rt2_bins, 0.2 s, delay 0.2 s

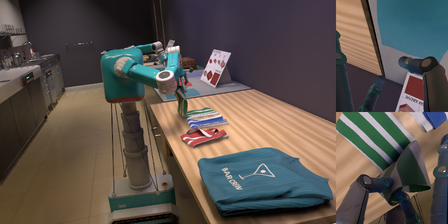R 342 -257 971, 10 2 -99, -98 -14 -10, 0, tips 0 -6 120, 84 0 118, 0 7 121, -75 0 122. L 344 336 1001, 45 -33 -83, -67 49 -56, 30, tips 0 22 123, 92 0 112, 0 -22 123, -96 0 109. Base. Camera 164 -1988 1357, 5 96 -29, 99 -8 -11

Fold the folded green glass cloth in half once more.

0 136 129 127 127 137 128 255 128 128 128 128 128 128 128 128 128 128 128 128 128 128 128 128 128 128 195 128 128 128 128 128 128 128 128 128 128 128 128 128 128 128
